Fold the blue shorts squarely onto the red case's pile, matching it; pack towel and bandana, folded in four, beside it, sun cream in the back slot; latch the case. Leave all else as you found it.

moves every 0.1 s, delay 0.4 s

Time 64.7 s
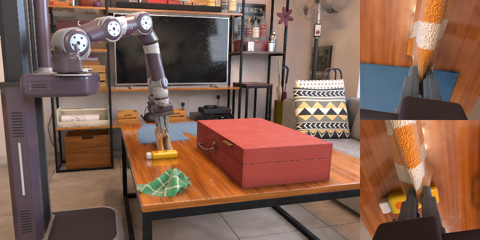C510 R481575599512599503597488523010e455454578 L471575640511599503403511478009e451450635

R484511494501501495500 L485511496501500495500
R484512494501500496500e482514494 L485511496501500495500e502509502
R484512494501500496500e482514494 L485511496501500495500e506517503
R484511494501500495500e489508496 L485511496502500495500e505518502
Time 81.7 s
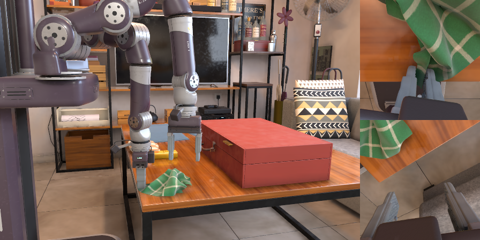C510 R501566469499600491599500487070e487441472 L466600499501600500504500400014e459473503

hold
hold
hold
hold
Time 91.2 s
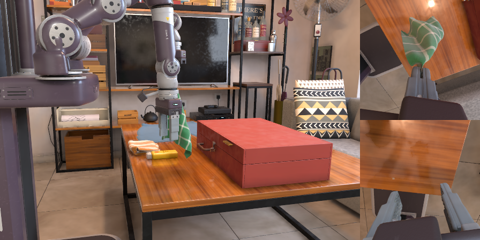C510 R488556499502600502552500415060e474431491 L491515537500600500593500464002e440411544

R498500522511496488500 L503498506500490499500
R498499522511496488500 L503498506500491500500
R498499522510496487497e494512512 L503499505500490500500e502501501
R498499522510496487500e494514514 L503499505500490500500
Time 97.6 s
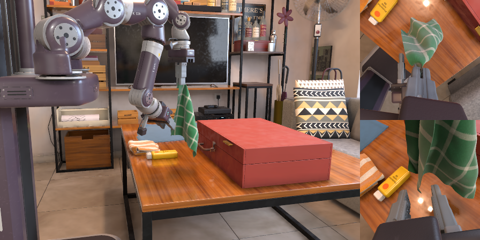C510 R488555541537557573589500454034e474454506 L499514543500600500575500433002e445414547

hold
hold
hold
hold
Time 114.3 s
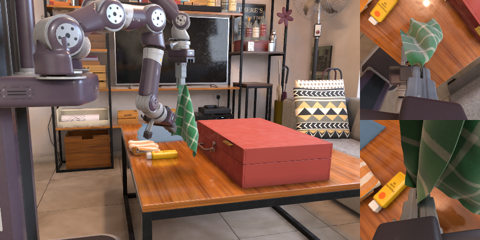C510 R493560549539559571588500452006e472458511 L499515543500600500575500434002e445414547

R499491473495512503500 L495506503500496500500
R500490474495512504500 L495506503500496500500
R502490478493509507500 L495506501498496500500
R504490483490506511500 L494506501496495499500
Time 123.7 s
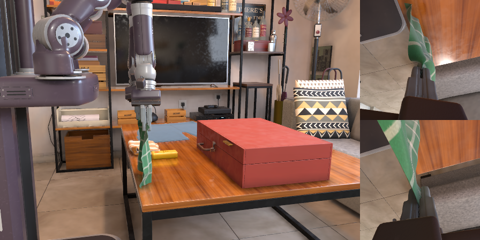C510 R471549493503597474599500514006e460426500 L461548536510590458597482483002e450427559

R517513504 L517512504
R517513504 L517512504
R516513504 L516513504
R515513503 L515514504
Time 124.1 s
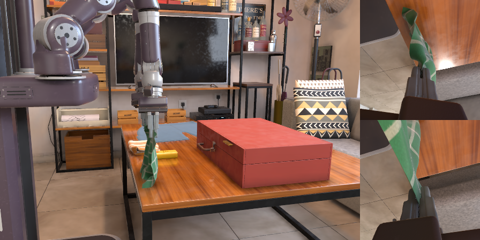C510 R477556494503597474599501513006e465432501 L467554537510590458597482483002e455433561

R515514503 L515514504
R515514503 L515514504
R515514504 L515514504
R515514504 L515514504
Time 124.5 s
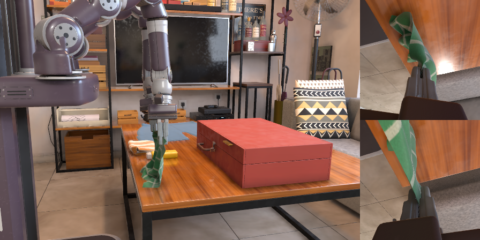C510 R485562496503597474599501514006e471439502 L475560539509590458597482483002e460440562

R515514503 L515514504
R515514503 L514513504
R515513504 L515513504
R515513504 L515514504
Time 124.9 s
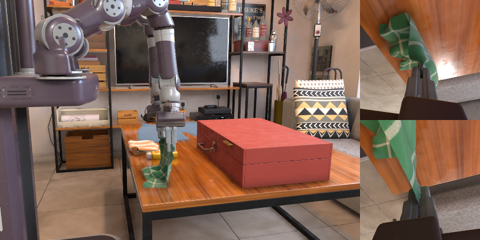C510 R492569498503597474599501514006e475446502 L482567541510590458597482483002e465447563

R514515503 L514515504
R514515503 L514515504
R515515503 L514515503
R515515503 L515515503
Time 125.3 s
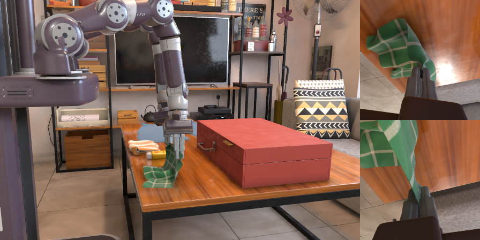C510 R499575499503596474599501514006e479454502 L489574542510590458597482483002e468454564

R514515503 L515515504
R514515504 L514515504
R515515503 L514515504
R514515503 L514515504
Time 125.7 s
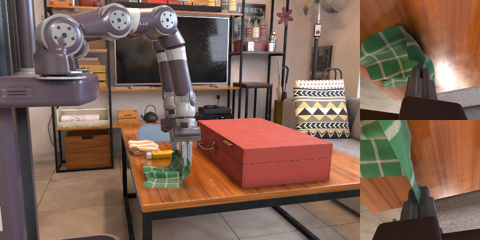C510 R506582501503597474599501513006e482462502 L496581544510590458597482483002e471462565

R511512502 L511512503
R507508501 L508508502
R505507501 L506506501
R506507501 L505506501
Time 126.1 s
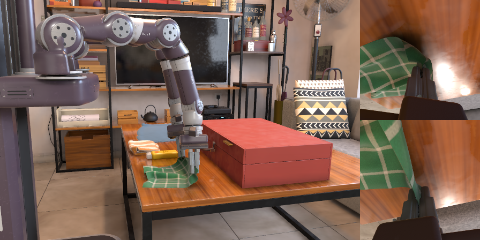C510 R512589502503596474599501514006e484472501 L502588546510590458597482483002e473471565

R506507501 L505507502
R505506501 L506506502
R504503501 L503504501
hold
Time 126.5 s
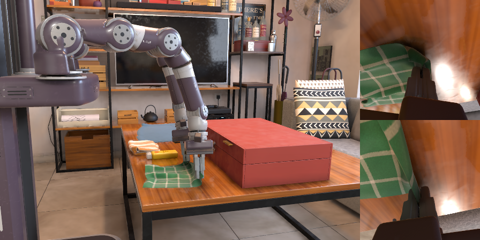C510 R516594503503597474599500514006e485478501 L507593547510590458597482483002e473477566

hold
hold
hold
hold
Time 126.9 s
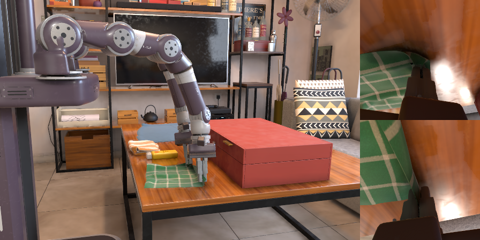C510 R519597504503597474599500514006e485483500 L509595547510590459597482483002e473481566

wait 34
R500499499500500500510 L500498500501500500511
R500499500500500500520 L500498501501500500524
R500499500 L500499501
R501498500 L500498502
R503493499 L501494506
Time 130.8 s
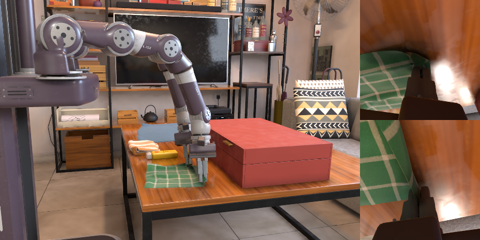C510 R519597504503597474599500514006e485483500 L509596547510591459597481483002e473481566

R506488499500500500504 L502491510500500500504
R507487500 L502490513
R506486500501500500505 L502489512501499500505
R500481498503499500500 L498483505506496502500
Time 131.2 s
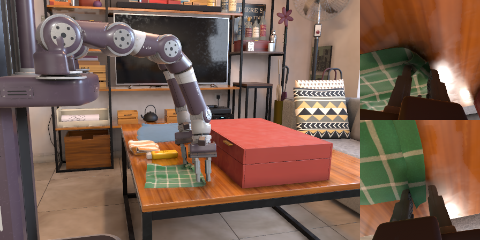C510 R520597504503597474599500514026e485483500 L509595548510591459597482483026e473481566

R493476496504497500505 L493477498511493505505
R489474494505497501500 L490474495513492505500
R489474494506497502505 L489474494514492505505
R490475494506497502500 L489475494514492506500
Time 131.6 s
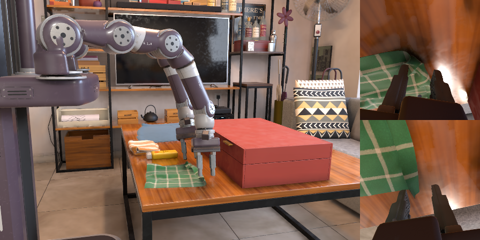C510 R522591504503597475599500514035e486479499 L511590554510591461597482484035e473478569

R490475494505498501505 L489475495514492506505
R490474494505498501500 L489474495514492506500
R488475494505497502510 L489474494512491505510
R484477491502498501500 L485476493504491503500
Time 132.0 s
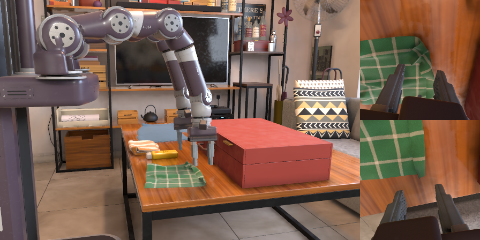C510 R518580502503599484598500519045e486464496 L507580552507598480599491494045e473462561

R480479487498500500510 L478479491496492501510
R478480485496500500500 L476481490492493499500
R477481485496500500510 L476481490491493499510
R478481485496500500500 L476480490491493499500
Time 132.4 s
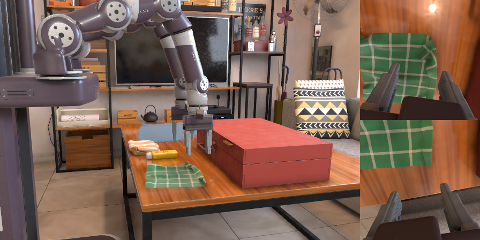C510 R513569499503600491597499522060e484451492 L502569549502600498600498506060e471450551

R479482485496500500500 L478481490491493499500
R486489491497500500500 L486489494494496500500
R495496497 L494497498
hold
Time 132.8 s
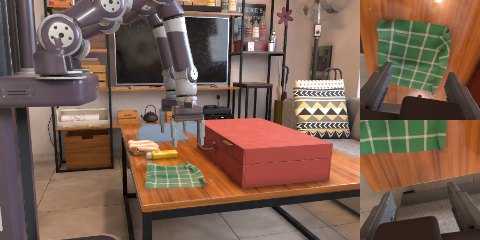C510 R504561493504599486597500522080e480440490 L492560545504599487598499518080e466440552

hold
R498512505502502500494 L501511504503502500493
R496523511505504500487 L503523508505504501487
R496528513506505501500 L505528510506504501500
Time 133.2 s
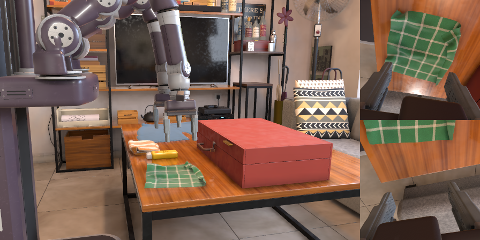C510 R500557490504599483597500522080e476435489 L487557544505598480597499522080e462435554

R497528513506505501494 L506527511507504501494
R496528512506505501500 L506527511507505501500
R496527512506505500493 L505527510507505500493
R496527513506505500500 L505527510508505500500
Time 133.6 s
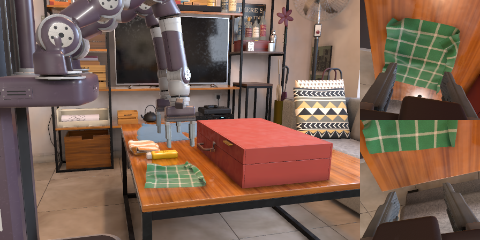C510 R499564493503599487598500519067e478439491 L489563546503599485598500519067e465439554

R496527512506504500500 L505526510507505500500
R498524507504502500500 L503523506504503500500
R499520502 L501520502
R499518500 L500518500
